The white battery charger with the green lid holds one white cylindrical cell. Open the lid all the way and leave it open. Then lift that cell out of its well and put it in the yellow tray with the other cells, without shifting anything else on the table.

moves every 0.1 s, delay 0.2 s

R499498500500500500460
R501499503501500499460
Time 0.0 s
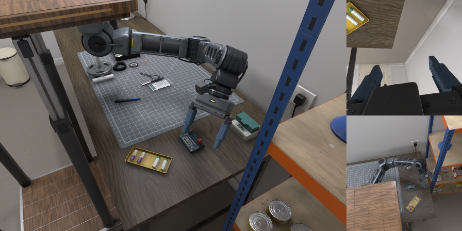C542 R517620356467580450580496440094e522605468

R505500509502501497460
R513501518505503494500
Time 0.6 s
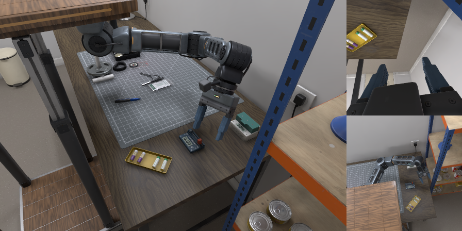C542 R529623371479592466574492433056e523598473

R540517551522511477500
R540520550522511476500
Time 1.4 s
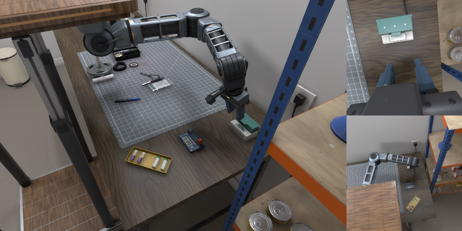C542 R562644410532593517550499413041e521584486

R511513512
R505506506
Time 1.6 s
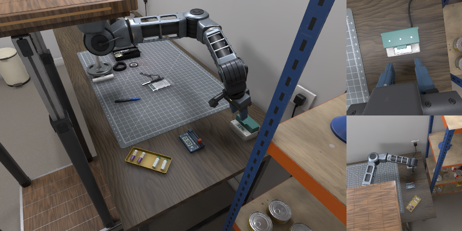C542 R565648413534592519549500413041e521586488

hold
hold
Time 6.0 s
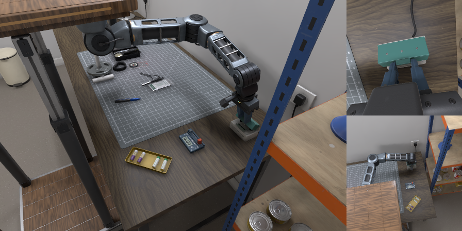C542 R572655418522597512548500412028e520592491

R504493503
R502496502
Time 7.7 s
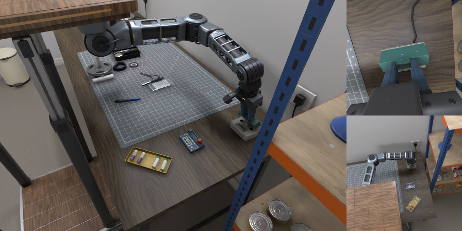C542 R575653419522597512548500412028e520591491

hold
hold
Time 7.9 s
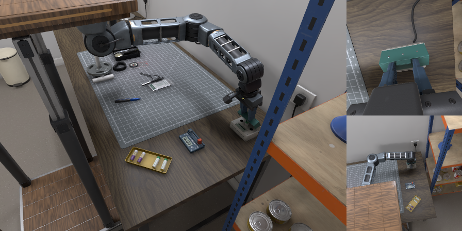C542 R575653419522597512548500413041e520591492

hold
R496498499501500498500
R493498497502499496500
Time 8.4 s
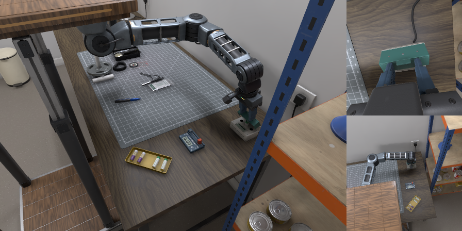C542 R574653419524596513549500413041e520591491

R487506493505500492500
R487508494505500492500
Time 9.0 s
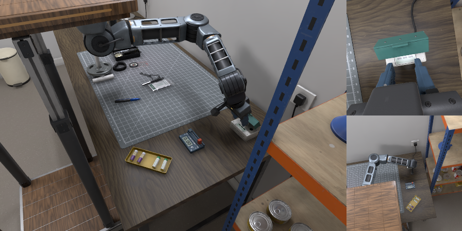C542 R568658416539589522549500413041e521591488

R508498504
R508492505
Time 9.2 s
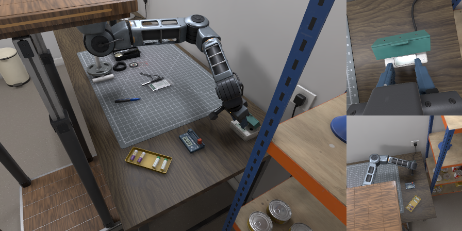C542 R569661416543587524549500413041e521591487

R508488504
R507487504
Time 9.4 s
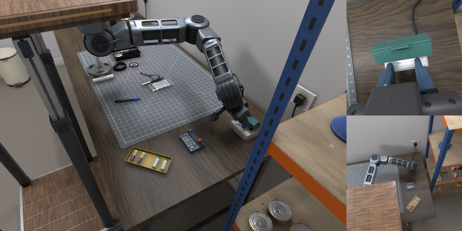C542 R571660417543587524549500413041e521591488

R507488505
R509489506
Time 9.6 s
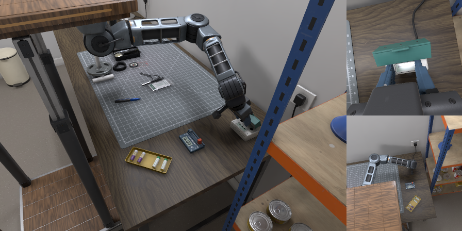C542 R573658418543587524549500413041e521589488

R509491505
R507493504
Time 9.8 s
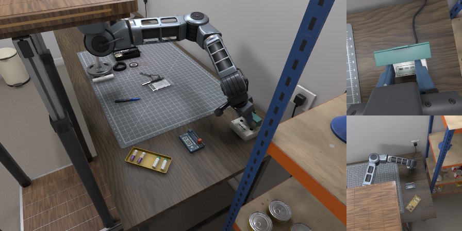C542 R574656419543587524549500413041e520588489

R505495503
R503497502
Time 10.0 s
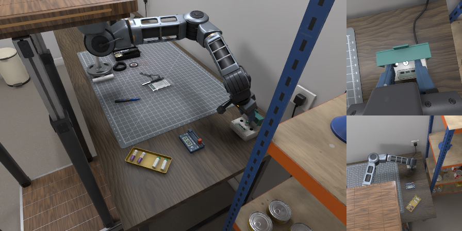C542 R576654420543587524549500413041e520587489

R501498501
R499498500
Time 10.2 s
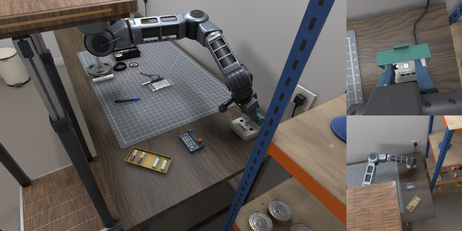C542 R578654421543587524549500413041e520587489

R494499498
R490500495500500501500
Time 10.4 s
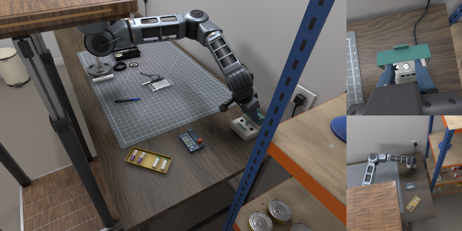C542 R578654421543587524549500413041e520587489

R489503494499500503500
R489505494498500504500
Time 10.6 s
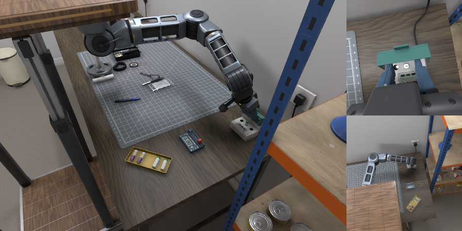C542 R576654420543587524549500413041e520587489

R491506496498500504500
R494506497498500503500
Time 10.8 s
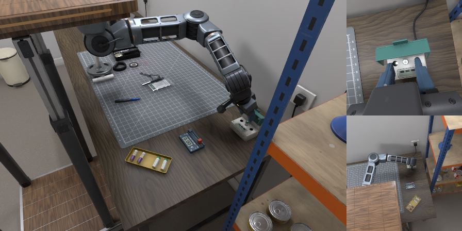C542 R574655419540589523549500413041e521588489

hold
hold
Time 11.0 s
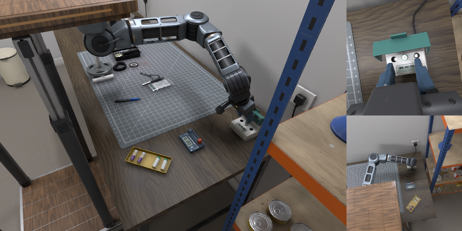C542 R573657418538590522549500413041e521589489

hold
R500501501
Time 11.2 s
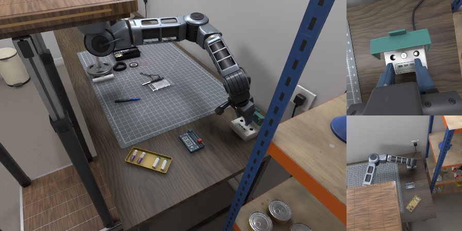C542 R572657418537590521549500413041e521590489

R502505501
R503509502
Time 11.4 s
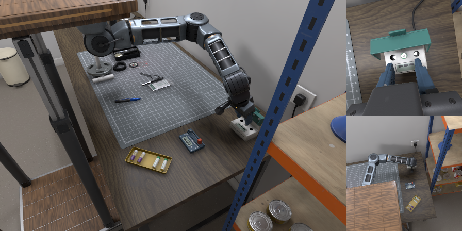C542 R573658418537590521549500413041e521590489

R504512502
R504512502e501512502
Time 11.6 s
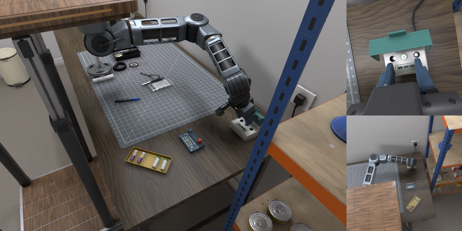C542 R574660419537590521549500413041e521591489

R504510502
R503506502
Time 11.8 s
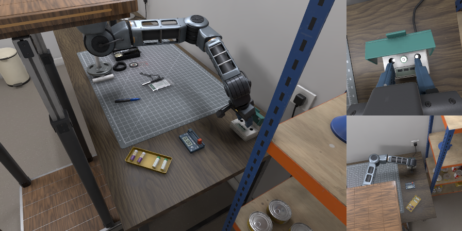C542 R575663419537590521549500413041e521594489

R501502501
hold
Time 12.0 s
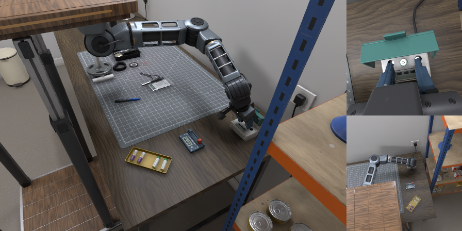C542 R576665420537590521549500413041e521595489

hold
hold
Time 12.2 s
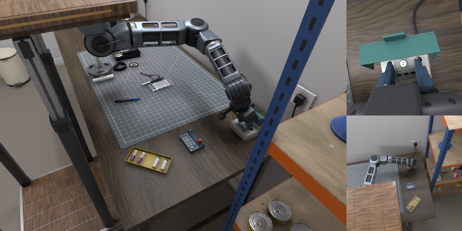C542 R576666420537590521549500413041e520595489

R499498500500500500460
hold
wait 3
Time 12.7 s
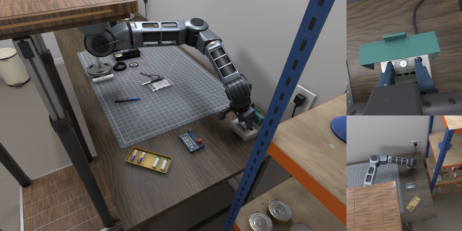C542 R576666420537590521549500413031e520595489

hold
hold
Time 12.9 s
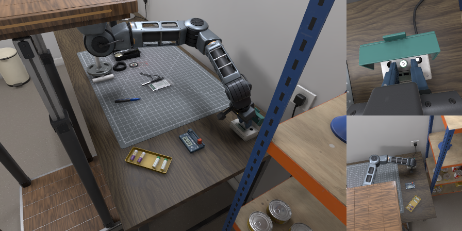C542 R576666420537590521549500413017e520595489

hold
hold
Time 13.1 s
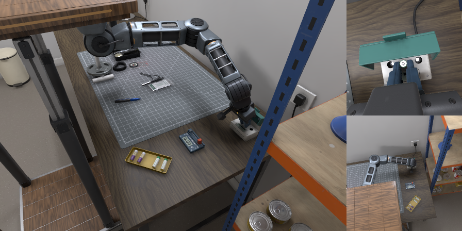C542 R576666420537590521549500413013e520595489

hold
R499495500
R499492500
R499487500
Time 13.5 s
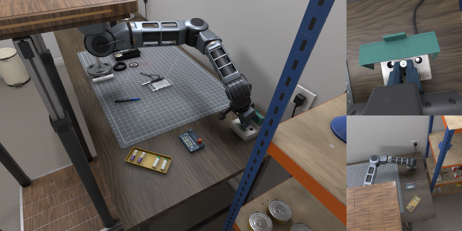C542 R576665420537590521549500413013e520595489

R499483500
R498480499
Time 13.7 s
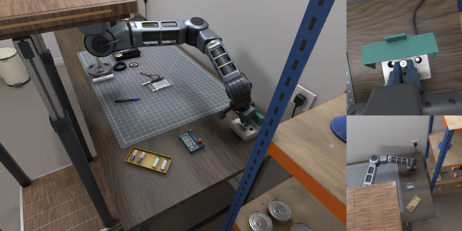C542 R576662420537590521549500413013e520593489

R494478498
R484478494498498502500
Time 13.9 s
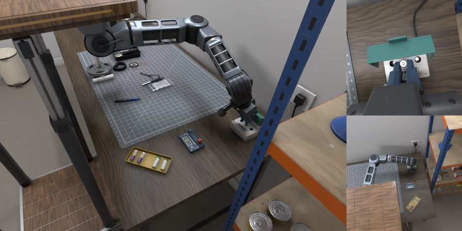C542 R575658419537590521549500413013e520591489

R472479489496497503500
R458481483494495505500
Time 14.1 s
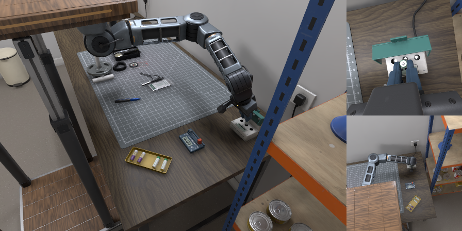C542 R572654418536591520550500413013e520589490

R446484479491492508500e500505503
R438488477487489512500
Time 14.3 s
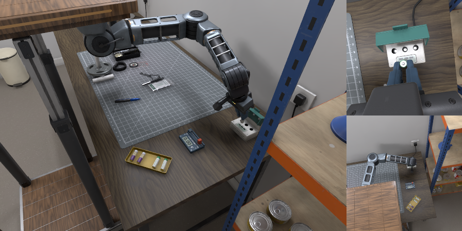C542 R564650415533593517553497415013e520587490

R435492476485487514500
R434496475484485515500
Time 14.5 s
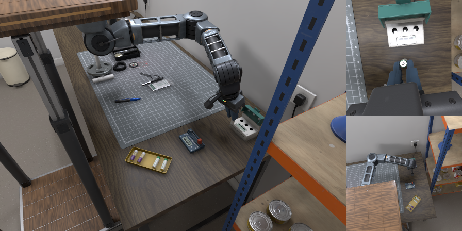C542 R551647409524597510560494420013e520589492

R433497475482484516500
R432500475481484516500
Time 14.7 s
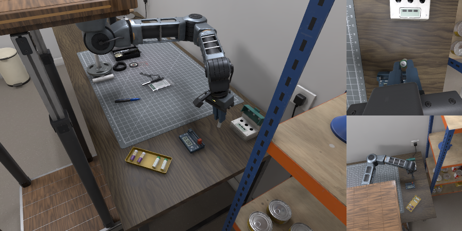C542 R536647404513599500569491428013e519594493

R432503475481485516500e492545509
R433506475481485516500
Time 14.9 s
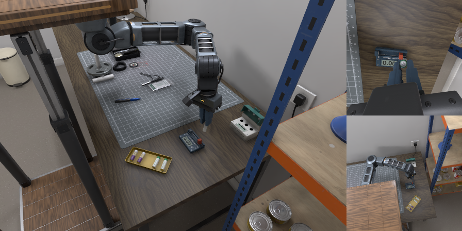C542 R518647397500599484580490441013e518601495

R435509476482485516500
R436512476484487514500
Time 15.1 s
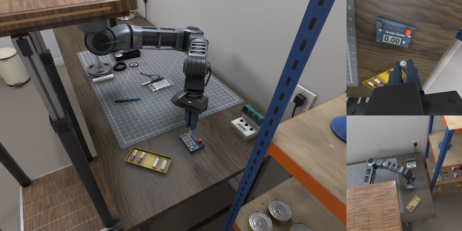C542 R508649393494596473586491449013e516612496

R439516478486489512500
R448518481489492509500
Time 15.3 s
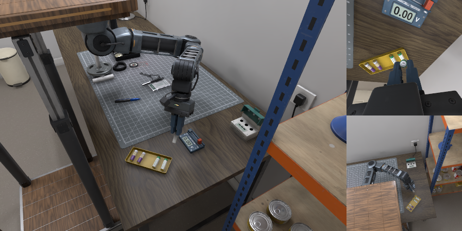C542 R491653386486590458592496461013e513622497

R458518485493495507500e485540493
R472513490496497504500
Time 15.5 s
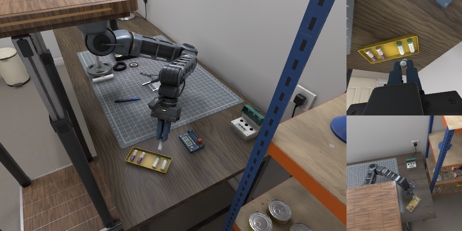C542 R483656383484586452594498465013e510631496

R485507495
R493503498
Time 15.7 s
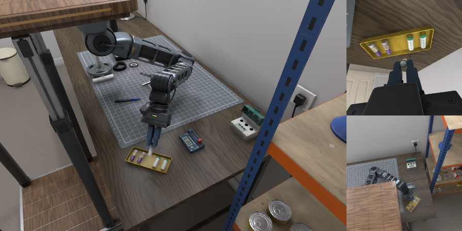C542 R476660381482584449595500468013e507638494

hold
hold
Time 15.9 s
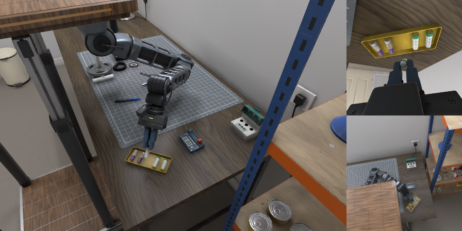C542 R474661381482584448595500468013e507639493

hold
hold
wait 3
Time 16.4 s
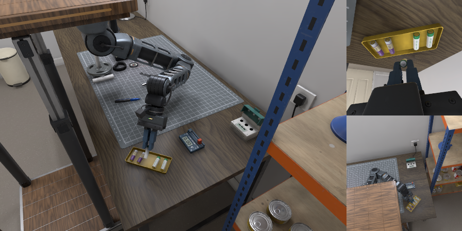C542 R475661381482584448595500468013e507639493

R500503499
R501507499
R501512499
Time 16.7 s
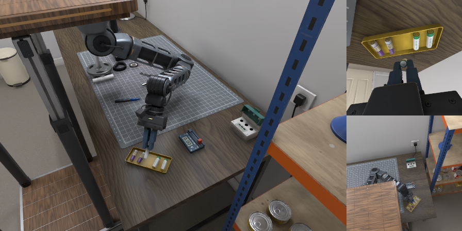C542 R475662380482584448595500468013e507639493

R500515498
R500515499
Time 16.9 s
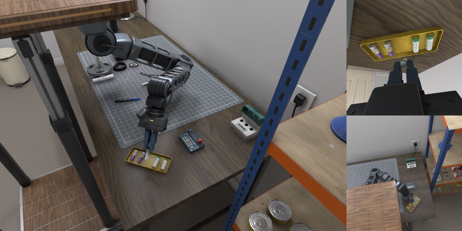C542 R475664380482584449595500468013e505641494

R500513501
R500510502
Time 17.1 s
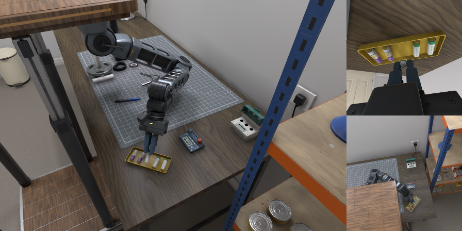C542 R475668380482584448595500468013e504643495

R500508502
R500508502
